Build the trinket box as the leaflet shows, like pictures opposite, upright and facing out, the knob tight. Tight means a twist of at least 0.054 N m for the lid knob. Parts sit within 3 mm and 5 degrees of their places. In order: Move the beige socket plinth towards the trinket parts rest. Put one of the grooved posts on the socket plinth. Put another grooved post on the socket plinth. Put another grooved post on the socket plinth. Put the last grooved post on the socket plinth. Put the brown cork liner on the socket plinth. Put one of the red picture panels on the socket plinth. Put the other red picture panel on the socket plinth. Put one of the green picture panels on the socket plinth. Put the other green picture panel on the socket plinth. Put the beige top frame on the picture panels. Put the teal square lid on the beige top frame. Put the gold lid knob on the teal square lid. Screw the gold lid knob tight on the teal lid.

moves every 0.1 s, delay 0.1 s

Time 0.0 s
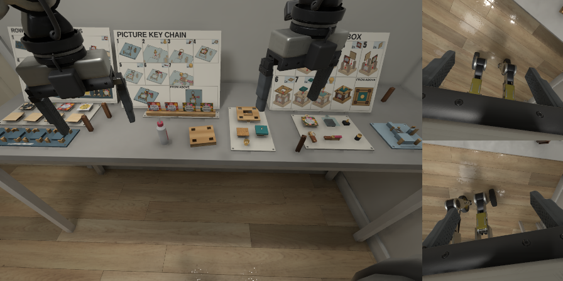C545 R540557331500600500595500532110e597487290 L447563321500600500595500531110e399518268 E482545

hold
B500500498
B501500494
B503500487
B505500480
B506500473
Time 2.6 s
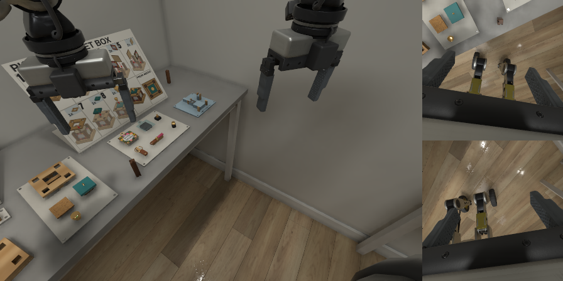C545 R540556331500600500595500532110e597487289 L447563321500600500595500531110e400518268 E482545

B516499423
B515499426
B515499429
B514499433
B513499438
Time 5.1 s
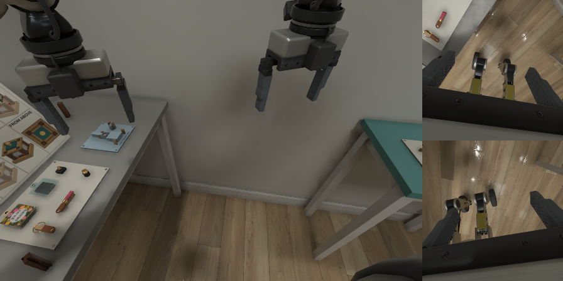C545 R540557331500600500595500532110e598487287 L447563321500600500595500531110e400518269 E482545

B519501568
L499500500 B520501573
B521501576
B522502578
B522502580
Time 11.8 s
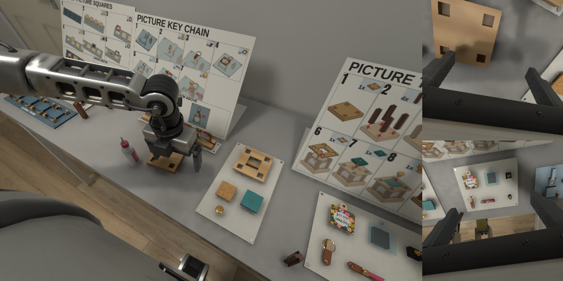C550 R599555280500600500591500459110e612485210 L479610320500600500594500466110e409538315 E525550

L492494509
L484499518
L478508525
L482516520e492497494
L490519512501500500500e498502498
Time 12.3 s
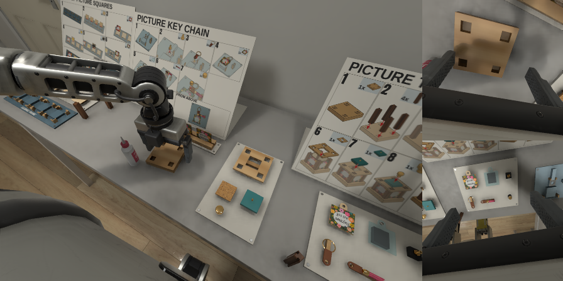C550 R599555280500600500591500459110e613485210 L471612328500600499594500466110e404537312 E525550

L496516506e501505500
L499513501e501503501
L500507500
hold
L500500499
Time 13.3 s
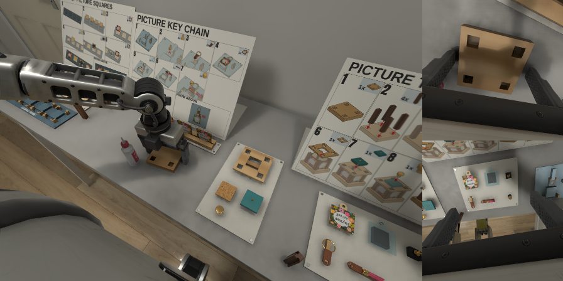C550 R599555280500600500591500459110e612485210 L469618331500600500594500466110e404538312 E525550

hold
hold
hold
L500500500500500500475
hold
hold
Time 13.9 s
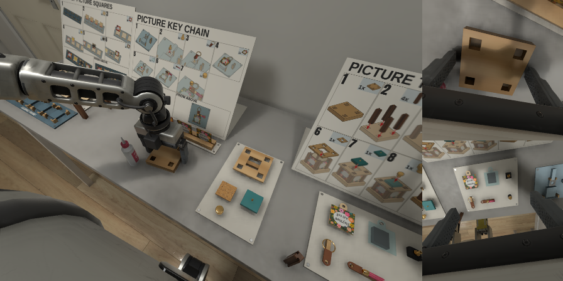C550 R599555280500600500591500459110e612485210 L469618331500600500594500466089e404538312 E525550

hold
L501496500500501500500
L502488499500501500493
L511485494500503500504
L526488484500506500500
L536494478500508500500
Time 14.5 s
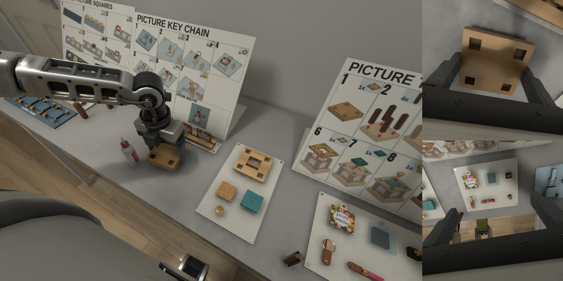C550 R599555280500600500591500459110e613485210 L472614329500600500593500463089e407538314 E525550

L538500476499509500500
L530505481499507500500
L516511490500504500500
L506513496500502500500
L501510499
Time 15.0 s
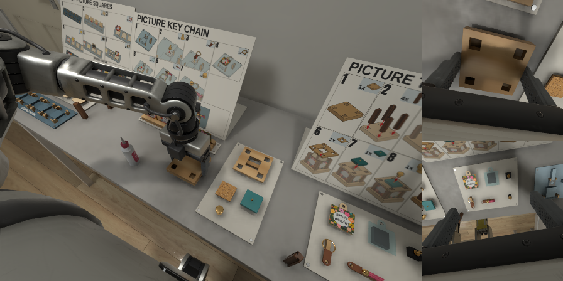C550 R599555280500600500591500459110e612485210 L487615320500600500588500452089e417541321 E525550

L500505500
L500502500
hold
hold
L500501500500500500521
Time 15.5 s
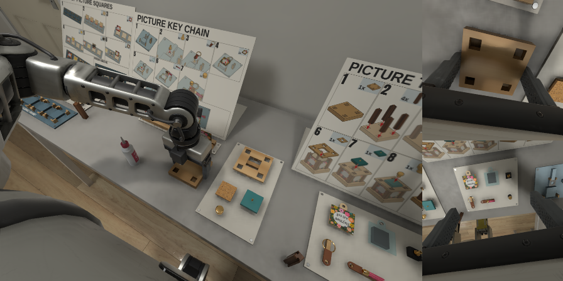C550 R599555280500600500591500459110e612485210 L487618320500600500588500452089e418542321 E525550

hold
hold
hold
L500495500
L500488500
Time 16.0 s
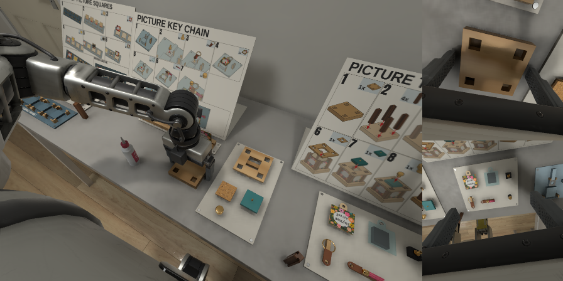C550 R599555280500600500591500459110e612485210 L487618320500600500588500452110e418542321 E525550

L502478498500502500500e498489501
L505468494500504500500e502483503
L513466487500506500500e510487506
L524473476500507500500e524491512
L532482468500507500500
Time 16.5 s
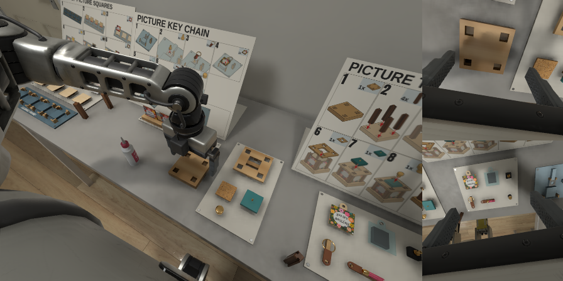C550 R599555280500600500591500459110e613485210 L493603314500600500583500445110e423536324 E525550

L535487465500507501500
L535490464499507500500
L535493464499507500500
L536494464500508500500
L536494464500508500500
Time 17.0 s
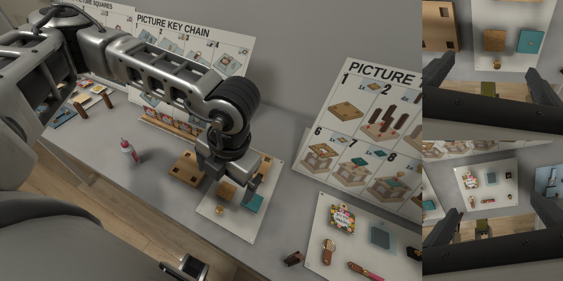C550 R599555280500600500591500459110e612485210 L511598297500600500576500435110e444536330 E525550

L535495464499507500500
L535496464499507499500
L536496464500508499500
L536496464500508500500
L534497466500507500500
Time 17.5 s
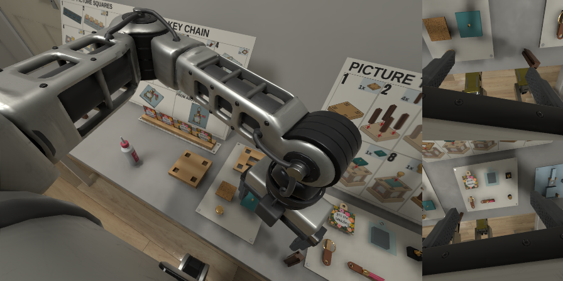C550 R599555280500600500591500459110e612485210 L530595277499600500565501424110e475537327 E525550

L531499468500506499500
L524503476500505499500
L513509487
L505509496
L501505499499501499500
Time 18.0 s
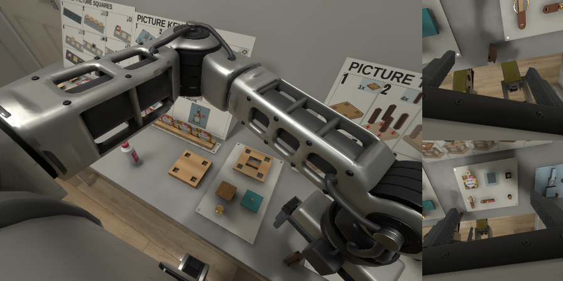C550 R599555280500600500591500459110e612485210 L543597265499600501559501419110e494538318 E525550

hold
L500500500500500500500
hold
hold
L498506501500501500460
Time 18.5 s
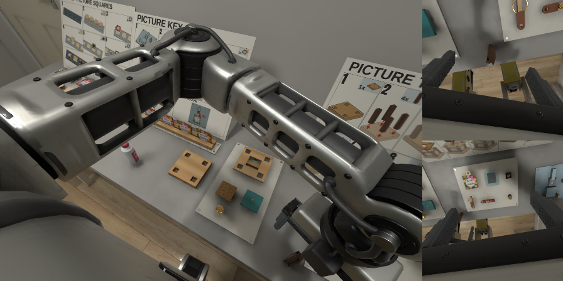C550 R599555280500600500591500459110e612485210 L543598265500600500559500419110e494538318 E525550

L497513501500501500460
L498517500500501500460
L499518500500501500464
L500516500
L500512500
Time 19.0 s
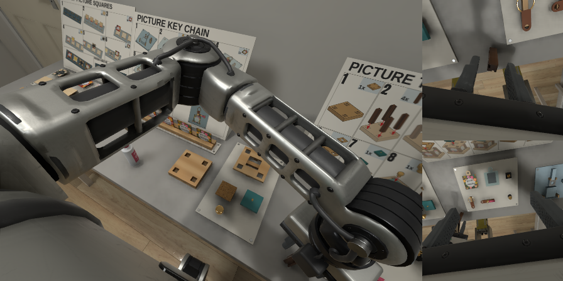C550 R599555280500600500591500459110e612485210 L542605265500600500557500418040e494542317 E525550

hold
L500501500
hold
hold
L500500500500500500468
hold
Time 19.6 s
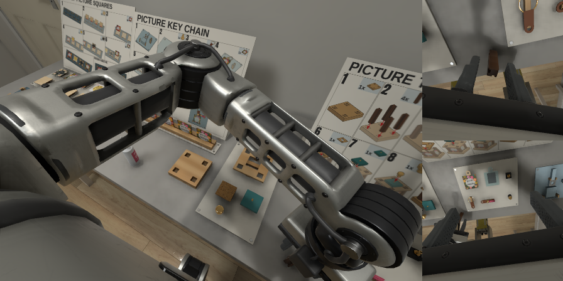C550 R599555280500600500591500459110e612485210 L542607265500600500557500418022e493543317 E525550

hold
hold
L500496500500498500500
L499488500500496500500
L492481502500490500500
L481476506500481500500
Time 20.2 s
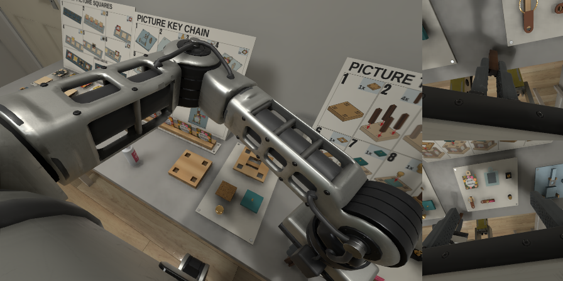C550 R599555280500600500591500459110e612485210 L542605265500600500560500420013e493542317 E525550

L470479515500474500500
L463487524500470501500
L461493531500469501500
L461496534500469501500
L463497535500469500500
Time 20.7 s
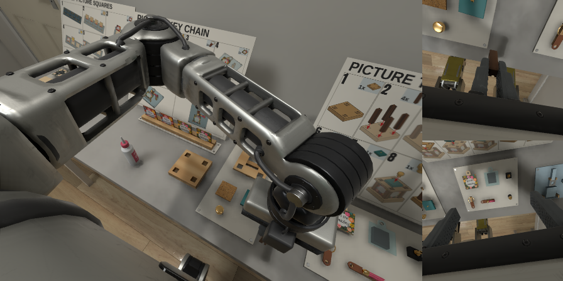C550 R599555280500600500591500459110e612485210 L524596276500600500592500462013e469538328 E525550

L465498537500469500500
L466499538500469501500
L466500539500470501500
L467501539500470501500
L468501540500469500500
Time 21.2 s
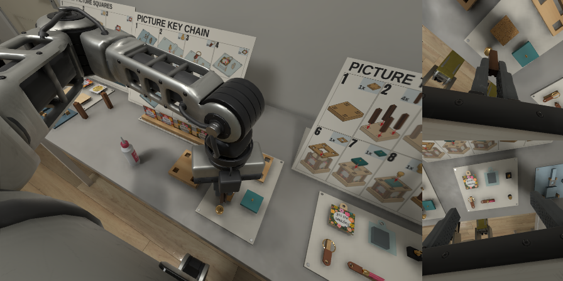C550 R599555280500600500591500459110e612485210 L504595297500600500598500520013e437537328 E525550

L470501542501469500500
L471502543501469501500e459494485
L474503543500470501500
L477504542500471500500
L482507537501475500500
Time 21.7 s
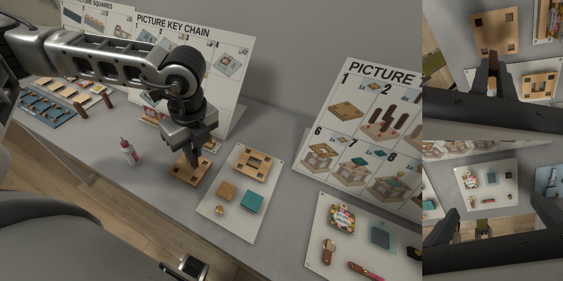C550 R599555280500600500591500459110e612485210 L489596320500600499571501571013e415535320 E525550

L489510527501481500500
L496511517500488500500
L499511508500493500500
L500509502500496500500
hold
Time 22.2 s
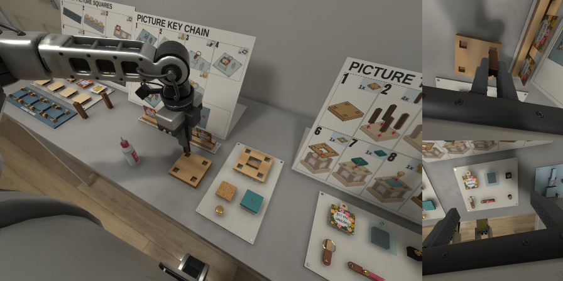C550 R599554280500600500591500459110e612485210 L484601330500600500549500587013e413537319 E525550

hold
hold
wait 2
L500502500
L500503500
L500505499
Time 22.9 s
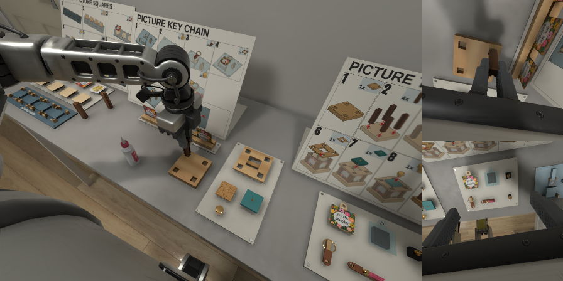C550 R599555280500600500591500459110e612485210 L484602330500600500548500588013e414537319 E525550

L500505499
L500505500
L500506500
L500506500
L500505500
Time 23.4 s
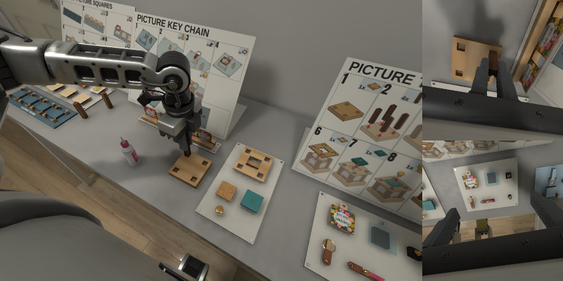C550 R599555280500600500591500459110e612485210 L484605330500600499548500588013e414538319 E525550

hold
hold
L500501500500501500527
hold
L500500500500500500500
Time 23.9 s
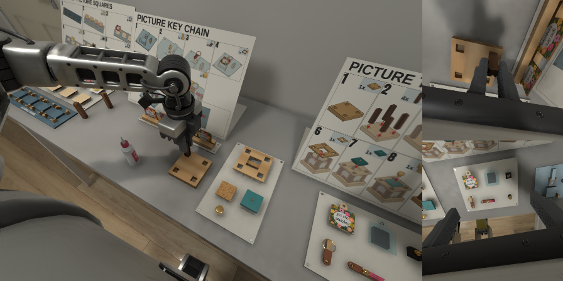C550 R599555280500600500591500459110e612485210 L484607330500600500549500587040e414539319 E525550

hold
L500498500
L500492500
L499485501
L491480507
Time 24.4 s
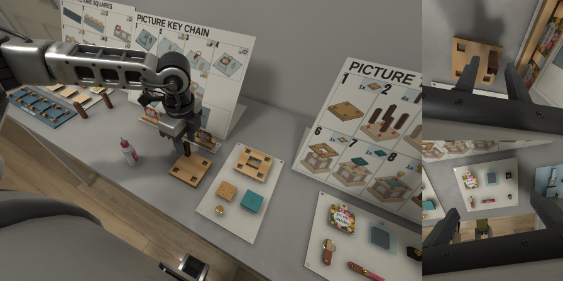C550 R599555280500600500591500459110e612485210 L484603330500600500549500587040e413538319 E525550

L482480513500499500500
L470486522
L462493528500499500500
L458496530
L458497530500499500500
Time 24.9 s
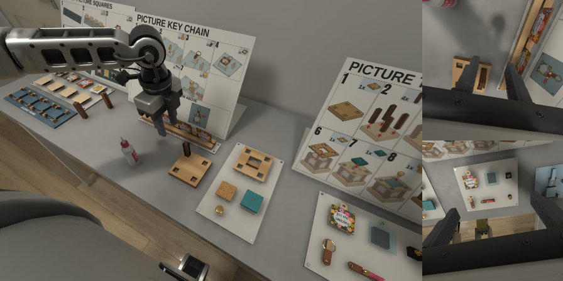C550 R599555280500600500591500459110e612485210 L470597341501600500547500588040e405535313 E525550

L458497530500498501500
L458498530e489494490
L458498530501499500500
L458498531501499500500
L459498530
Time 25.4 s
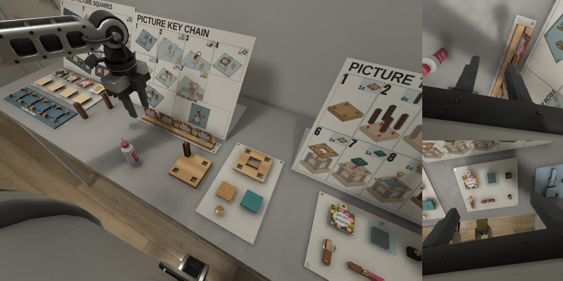C550 R599555280500600500591500459110e612485210 L447595357501600500545500589040e397533305 E525550

L459498530500498501500
L458499530
L458499531
L458499531501499500500
L459500530
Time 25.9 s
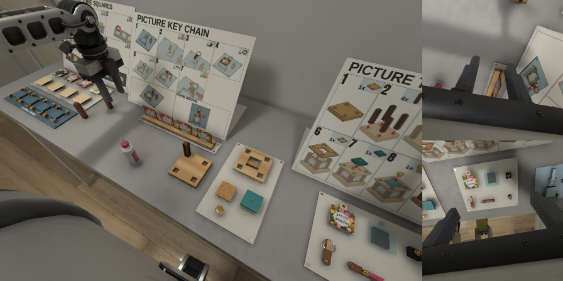C550 R599555280500600500591500459110e612485210 L423595374500600499544501590040e398533306 E525550

L462501528501499501500
L467502525501499501500
L479507517501499501500
L490510508
L497507503
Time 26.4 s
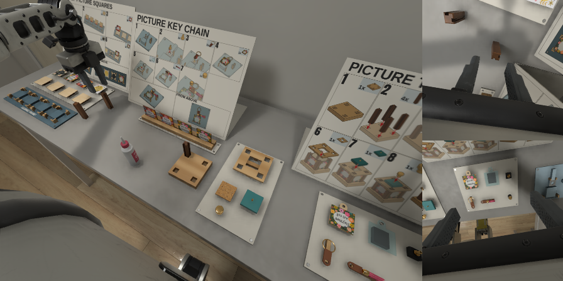C550 R599555280500600500591500459110e612485210 L407597385500600500542500591040e405535313 E525550

hold
hold
hold
L501507502500501500500
L502513503
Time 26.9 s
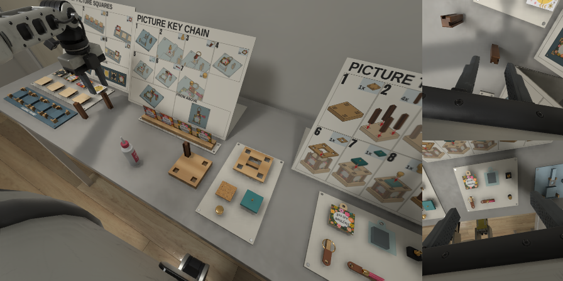C550 R599555280500600500591500459110e612485210 L406599386500600500542500591040e406536314 E525550

L502518502500501500500
L501519501500501500500
L500516501500501500500
L500511500
L500505500
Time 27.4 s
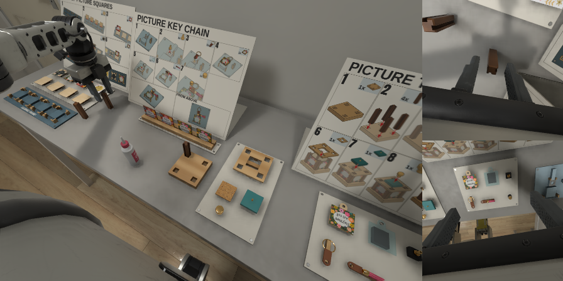C550 R599555280500600500591500459110e612485210 L407607387500600500544500590040e409539316 E525550

L500502500
hold
hold
L500499500500500500468
hold
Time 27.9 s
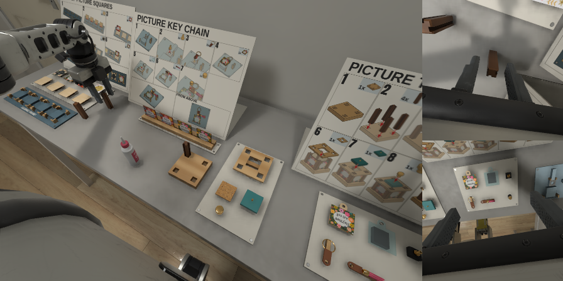C550 R599555280500600500591500459110e612485210 L407608387500600500544500590040e409540316 E525550

hold
hold
L500499499
L502494498
L506488494
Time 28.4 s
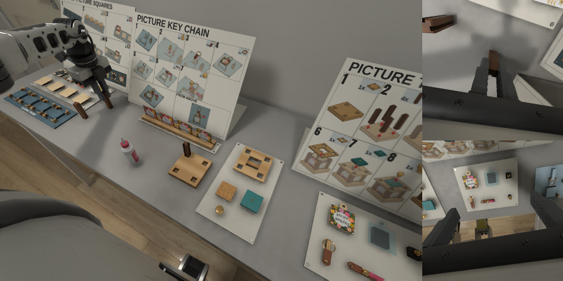C550 R599555280500600500591500459110e612485210 L407607386500600500544500590013e409539316 E525550

L517488483
L528492473500501500500
L534495466e476490478
L537496463499501499500
L538497462
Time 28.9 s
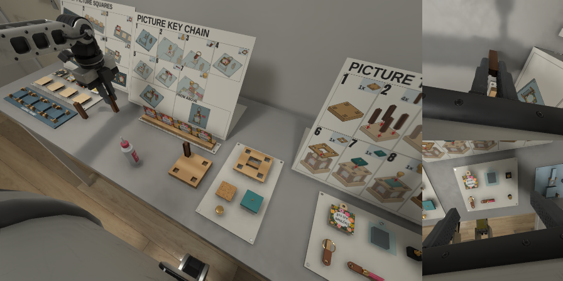C550 R599555280500600500591500459110e612485210 L422602372499600501545500589013e397535305 E525550

L538497462
L538497463
L538498463499501499500
L538498462
L538498462499501500500
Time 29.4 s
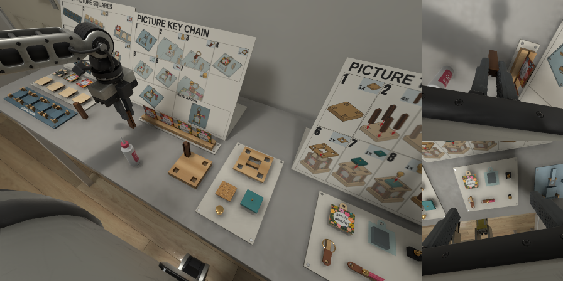C550 R599555280500600500591500459110e612485210 L440601354500600500546500589013e393534301 E525550

L538498463500501500500
L538498463500501500500
L538498462
L538499463499501499500e513501515
L537500464e517500518
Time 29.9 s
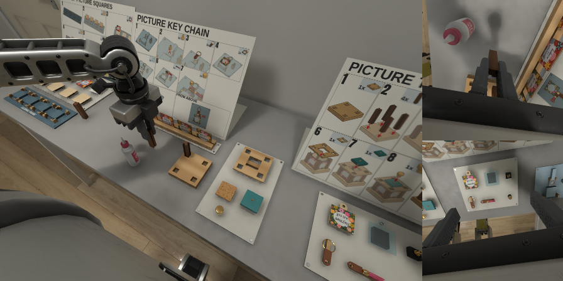C550 R599555280500600500591500459110e612485210 L461600333500600501547500588013e395535303 E525550

L535500466499501500500
L528501471
L520503479
L512506488
L505509494500501499500
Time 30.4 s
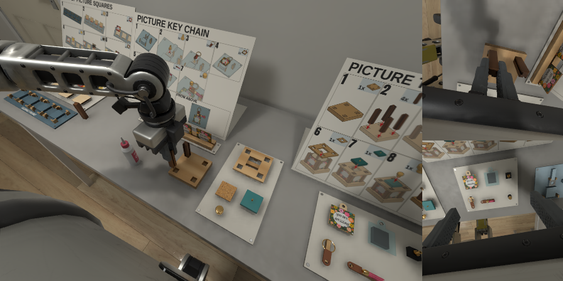C550 R599555280500600500591500459110e612485210 L476601318499600500548500588013e405537313 E525550

L502506498
hold
hold
hold
L499501501
L499503501500500501500
